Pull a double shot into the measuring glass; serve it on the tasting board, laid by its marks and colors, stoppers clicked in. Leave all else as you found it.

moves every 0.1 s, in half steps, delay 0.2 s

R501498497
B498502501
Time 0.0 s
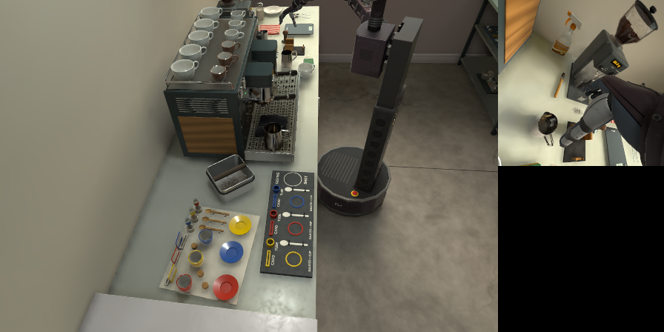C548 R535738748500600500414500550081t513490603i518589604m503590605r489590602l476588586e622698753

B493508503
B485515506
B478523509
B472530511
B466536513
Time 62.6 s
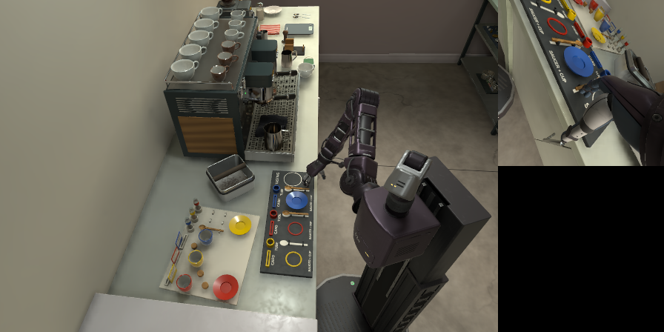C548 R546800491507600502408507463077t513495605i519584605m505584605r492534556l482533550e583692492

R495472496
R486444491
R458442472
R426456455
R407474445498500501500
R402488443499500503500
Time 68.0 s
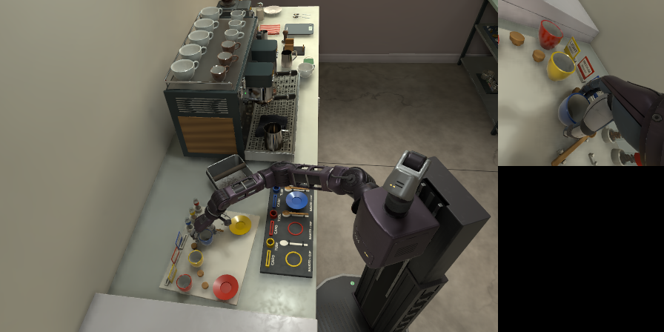C548 R427795424500600500407500463063t513501605i520577605m505577605r492534555l482533550e508751463

Rm500499500
Rt500507500i500495500m500494499r500500499l501500499
Rt501514499i499492500m500491499r500500497l501500498
Rt500499500i500496500m500500499r500500501l501500500
Rt500505500i500498500m500497500r500500501
Rt500512499i500495500m500494499r500501499l500500499
Rt501520498i499493500m500491499r500500497l500500498
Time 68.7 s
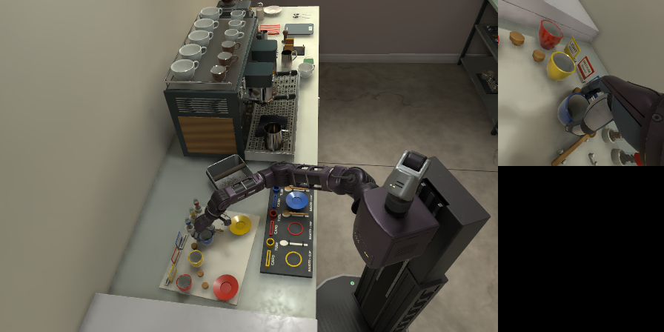C548 R427795424500600500407500463051t513507605i520570606m505570605r492534555l483533549e508751463

Ri499492499
Rt502519497i499491499m500490498r500500498l501500498
Ri499490499r500500498
Rr500500498l500500498
Rr500500498l500500498
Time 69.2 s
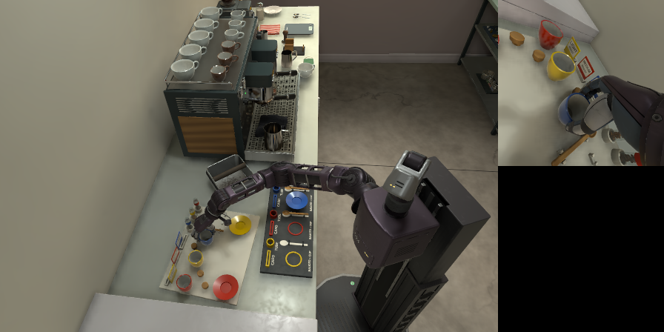C548 R427795424500600500407500463048t513509605i520570605m505569605r492534552l483533547e508751463

R507486501500498500500
R515468503t501519497r500500498l500501498
R534456513500496500500
R561460524500490500500
R581472534500488500500r500501499l500501499
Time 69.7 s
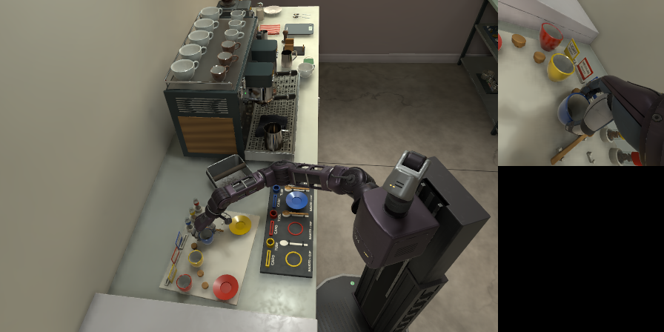C548 R428791425500600500408500462048t513509604i520570605m505569605r492534549l482533544e510749467

R591484540500486500500
R597490541499484498500e573450577
R597492541499484498500
R599494542501484497500t500518497r499501499
R599494542500484500500
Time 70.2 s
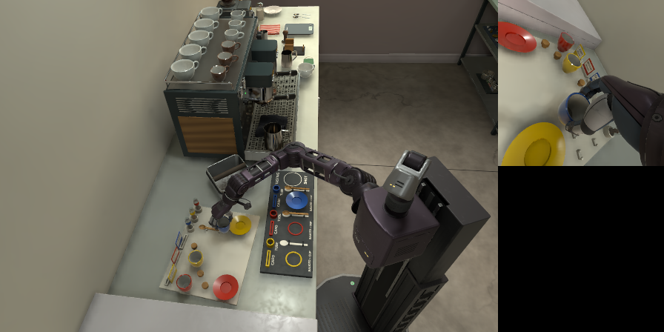C548 R450786435500600500413500451048t513509604i520570605m505569605r492535548l482535543e527739486

R599494542500486500500
R599496542499486498500
R599496542499484498500
R598494543499484498500
R597494541499486498500e568418500
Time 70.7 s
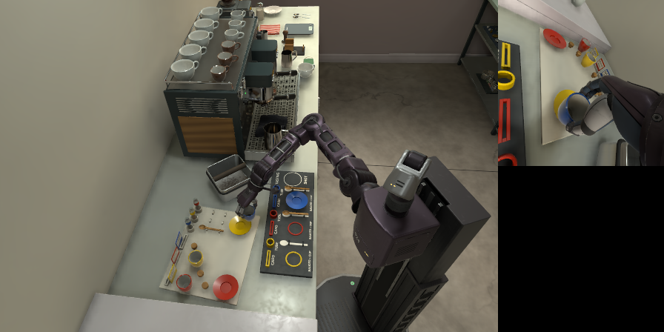C548 R476785446499600500420500440048t512509604i520570605m505569605r491535547l482535543e546713496

R597496541502486499500
R598496543502484499500
R599496545502484499500
R597498541500484500500
R597502541499484498500
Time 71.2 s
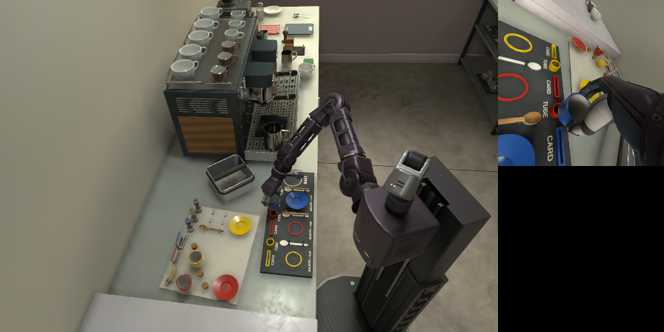C548 R502784458500600501429500429048t512509604i520570605m505569605r491535547l482535543e567699496

R584508535499486498500
R561518524499490498500t502519498r500501499
R534518513
R514510506
hold
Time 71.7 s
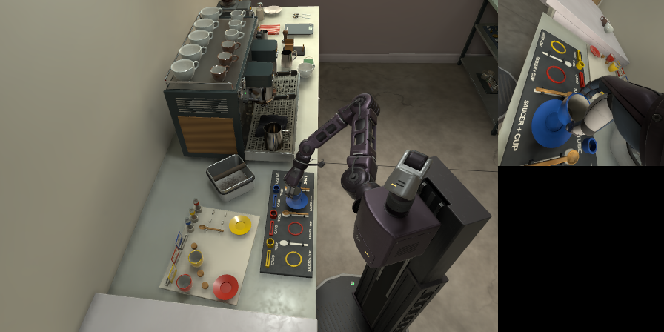C548 R522786467500600500438500422048t512509604i520570605m505569605r491536547l482535543e587703494

hold
hold
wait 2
R496500497
R494500497
hold
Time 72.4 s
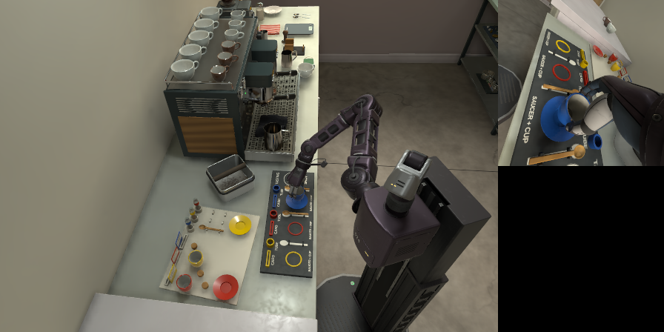C548 R523787468500600500438500422048t513509605i520570605m505569605r491536547l482535543e588703494

hold
hold
R497512499
R496524500499498498500
R496528500
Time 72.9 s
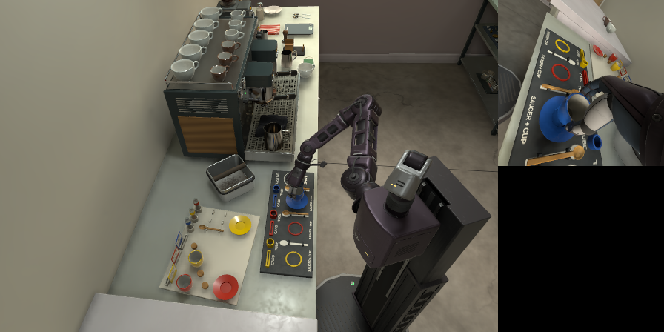C548 R523788468500600500438500422048t513509605i520570605m505569605r491536547l482535543e587704495

R499522498
R501512497
hold
hold
Rt501514499i499493500m500493499
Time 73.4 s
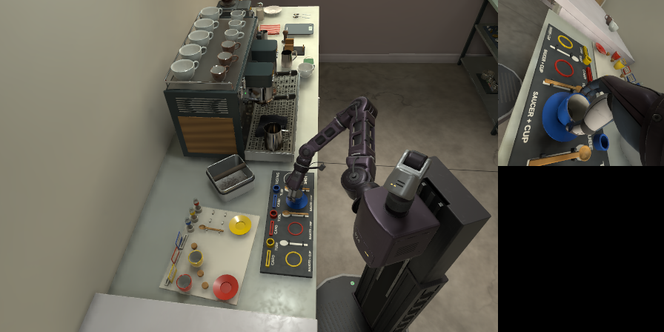C548 R522793468501600499439500421048t513509605i520570605m505569605r491536547l482535543e584706496

Rt500505500i500498500m500497500
Rt500499500i500501500m500501500
Rt500497500i500503500m500503500
Rt500495500i500505500m500505500
Rt500488500i500512500m500512500r500499503l500500502
Rt500490500i500509500m500510500l500499503
Rt500494500m500506500r500498506l500498505
Rr500500504
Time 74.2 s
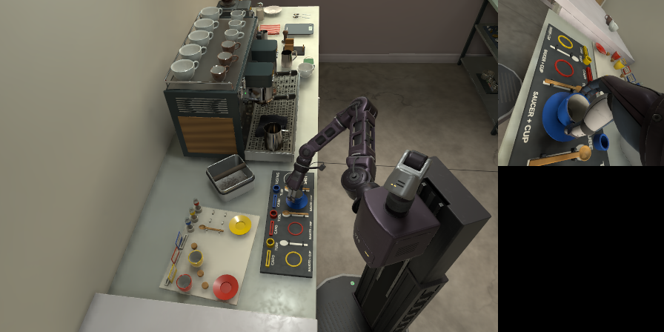C548 R522793468501600499439500421067t512499605i520579606m505578605r491535548l482535544e584706496

Rt500501500r500500503l500500503
R498498496r500500502l501500501
R498484496l501500501
R499470498l501500501
R499464498r500500501l500500501
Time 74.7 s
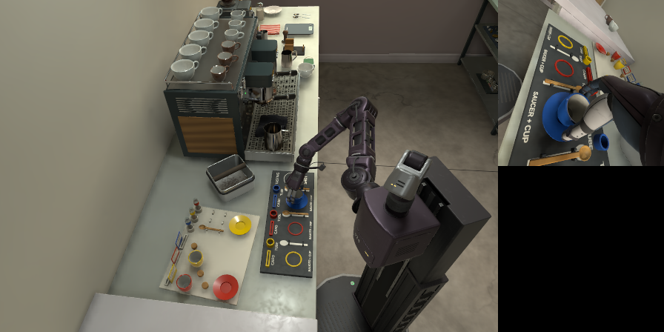C548 R522792468501600499439500421072t512497605i520582606m505582605r492534554l482533549e585706496

R499468498r500500501l500500501
R499482498
R499494498
hold
hold
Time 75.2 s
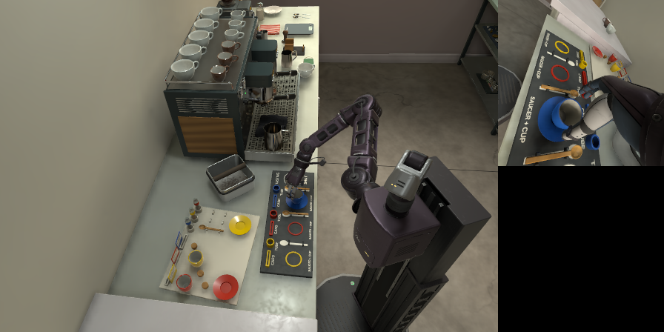C548 R522785468501600499439500421072t512497605i520582606m505582605r492534555l482533550e588703494

Rm500499500
Rt500498500i498502500m499488498
Rt500495499i495505499m499466485
Rt500494499i494506499m499461470
Rt500494498i495505498m501470461
Rt500496499i497502499
Rm501496487
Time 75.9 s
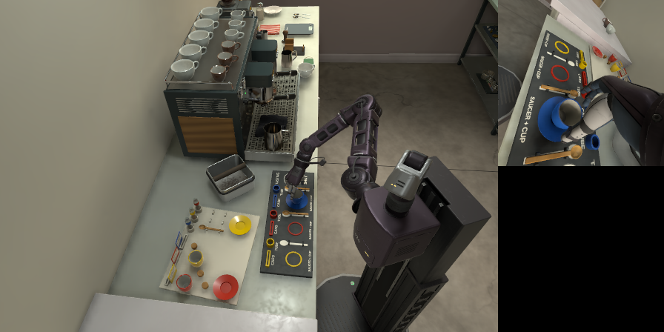C548 R522785468501600499439500421062t512492604i515588604m504544584r492534555l482533550e587703494

Rm500499496
hold
hold
R479490491t500512502i500488501m500500499
R457484482501496502500
R430492474502492504500t500515501i500488500
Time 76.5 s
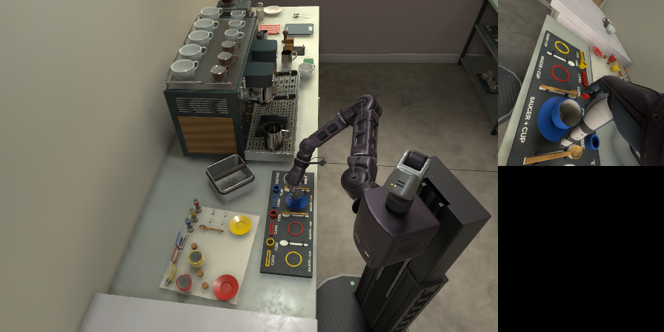C548 R522785468501600499439500421060t512489603i513587605m505537563r492534555l482533550e586703495

R410504466503490505500t500510500i500491500
R401512462503490505500t500509500i500489500
R401514462503490505500t500510500i500488500
R403514463503490505500t500509500i500496500
R403514463503490505500t500508500i500496500
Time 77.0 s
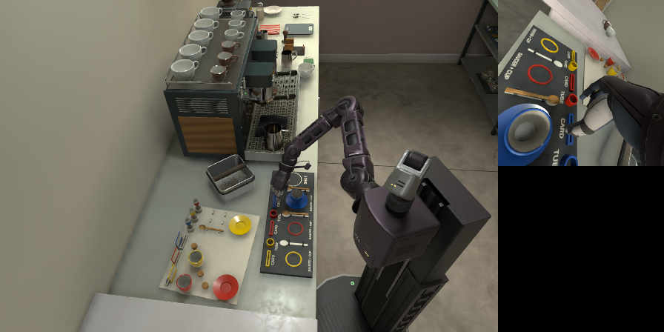C548 R501785461498600501445500417031t512508605i513567606m505537562r492534555l482533550e564709498

R402514464504490507500t500500499i500494499
R402516464504490507500t500502500i500497500
R403516463504490507500t500505499i500494499
R403514463504490507500t501512498i501491498m500500498r500500498l500500498
R404514465504490507500t500501500i500502500m500500501r500499501l501500500
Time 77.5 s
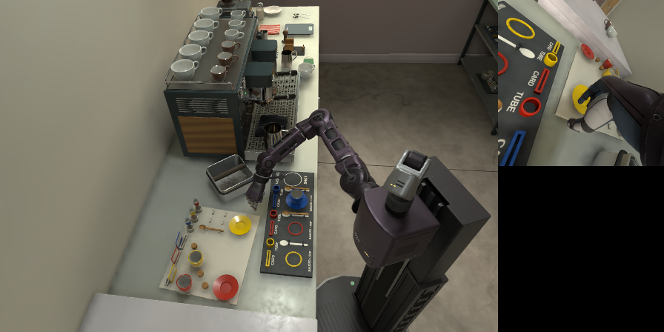C548 R475789452493600503453499412020t512515605i513560605m505537562r492534555l482533550e541723495

R405514467503490505500m500500501
R404514465503490505500l500500501
R404514465504490507500
R405514467504490507500
R411514468504492507500
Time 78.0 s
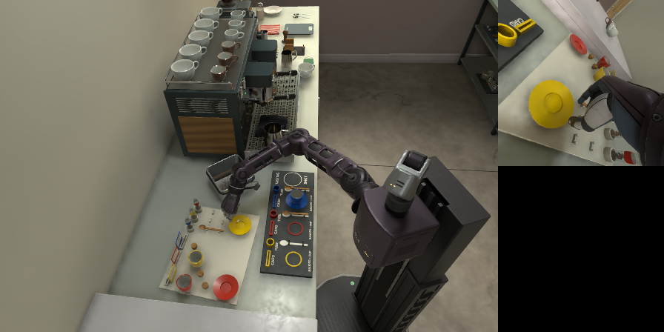C548 R449794443488599504462499408018t512518605i513561605m505537563r492533556l482533550e520736482

R425512474503494505500
R444508480503494505500
R469502489
R491500496
hold
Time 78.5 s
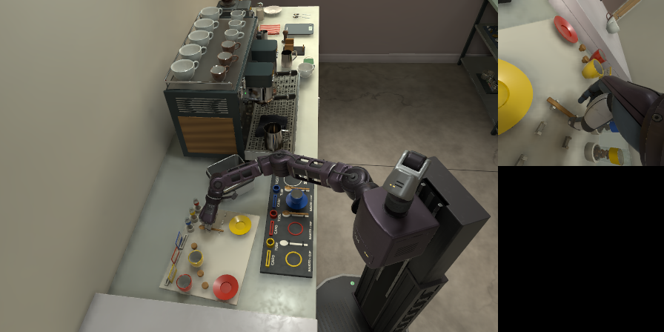C548 R429797436484599505468499405019t512518605i513561605m505537563r492533556l482533550e505742465

hold
hold
hold
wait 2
R506496499
hold
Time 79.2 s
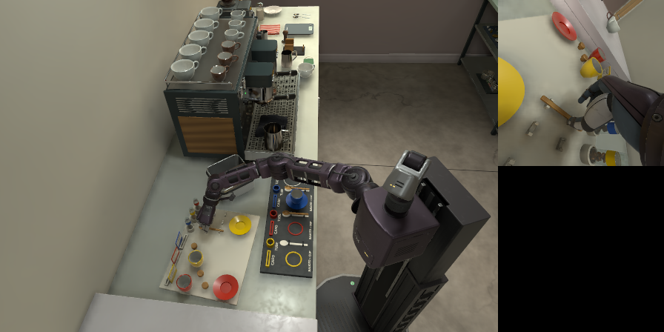C548 R428797436483598505468500405019t512518605i513561605m505537563r492533556l482533550e505742465

hold
R504498498
hold
Rt500505500i499497500
R503508505t500506500i499495500
R501522511502502499500t500506500i500495500
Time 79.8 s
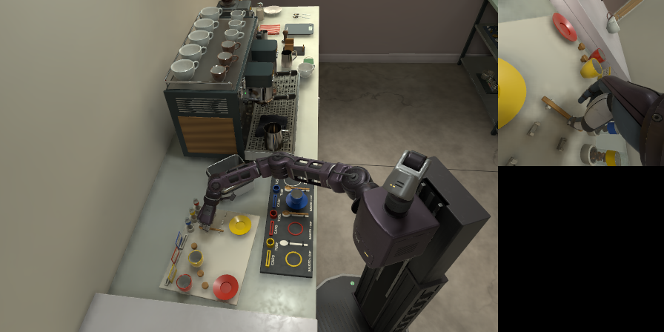C548 R429797436483598505468500405018t512518605i513561605m505537563r492533556l482533550e506742466

R502528508i500495500
R502526504t501504499i501495499m500500499r500501499
R502518499t500501500i500498500m500500499
R504512498t500504499i500496499
R504506498t501507498i501493498m500500498r500500498l500500498
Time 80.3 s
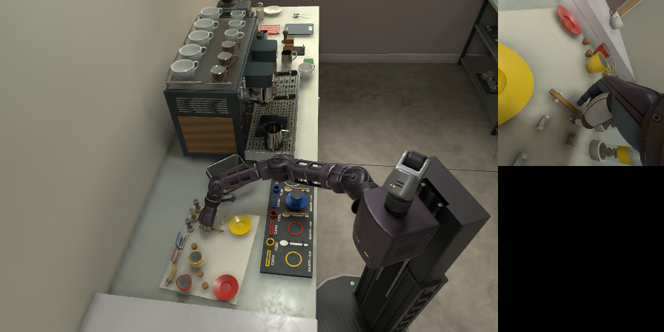C548 R429803437484599506467500406007t513525604i513554605m505537562r492534555l482533550e505745464

Rt500499500i500501500m500500501r500500501l501500500
R502498499i500503501
Rl500500501
Rt500501501i500499501
Rt500504500i500496500
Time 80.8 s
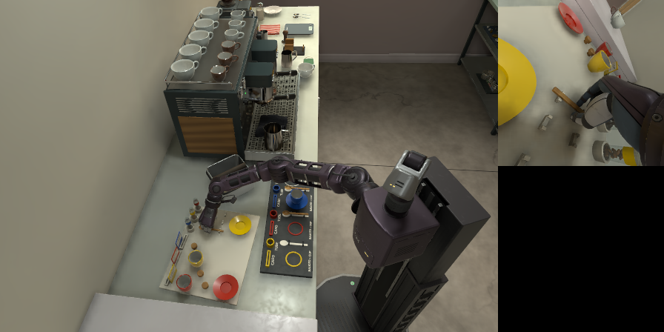C548 R429804438484599506467501406007t513525604i513554605m505537562r492534556l482533550e505745463

Rt500505500i500495500
Rt499505500i500494500
Rt500504500i501495500
Rt500504500i501494500
Rt501503499i501495499m500500499r500500499
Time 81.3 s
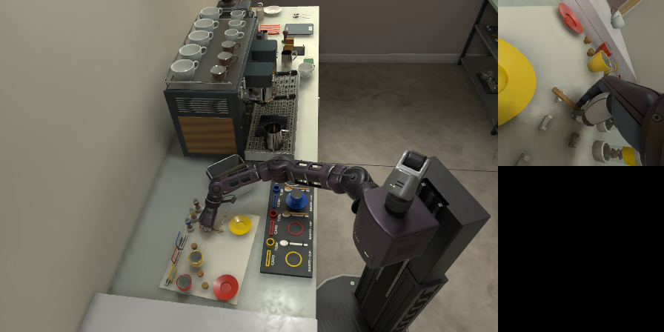C548 R429804438484599506467501406000t512530605i513549606m505537563r492534556l482533550e505745463

Rt501505498i501494497m500500497r500500497l501500498
Rt501507498i501493497
Rt501509498i501492498m500500497
Rm500500497r500500498l500500498
hold
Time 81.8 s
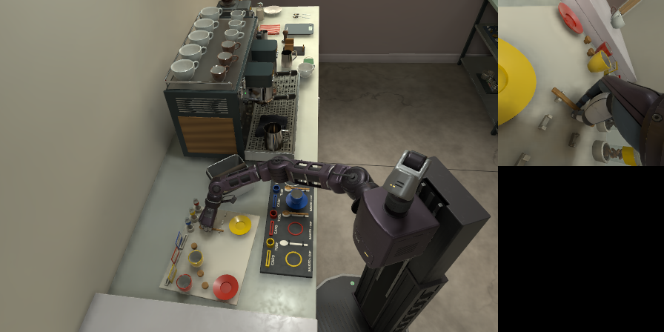C548 R429804438484599506467501406000t513531605i514547606m505537560r492534553l482533548e505745463

hold
Rm500500499r500501498l500501499
hold
R502492499
R504474500
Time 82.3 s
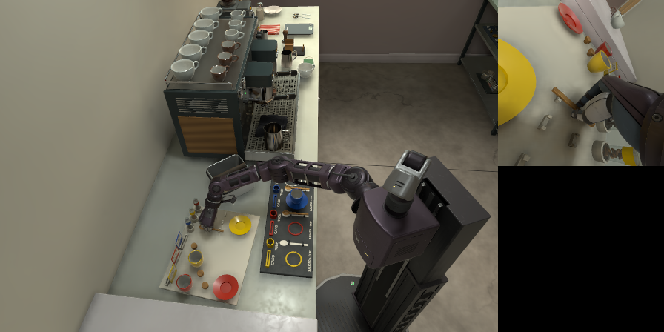C548 R429804438484599506467501406000t513531605i514547606m505537557r492535551l482534546e505745463

R513460502
R533456512500498500500e528470549
R555462523
R572476530500498500500
R583490533500496500500
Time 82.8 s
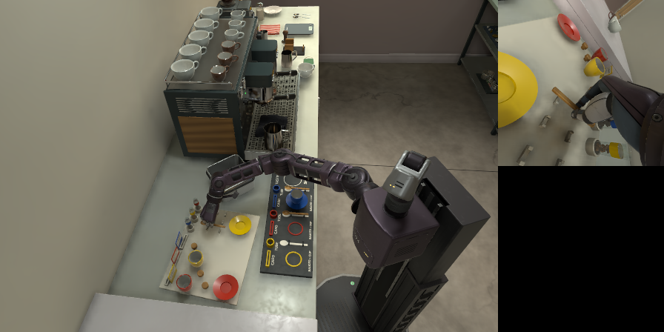C548 R435795440484598506468501405000t513531605i514547607m505537557r492535550l482534546e511739473

R586498534
R579502533497498499500
R561502524499498498500
R542502514499498498500
R521500505
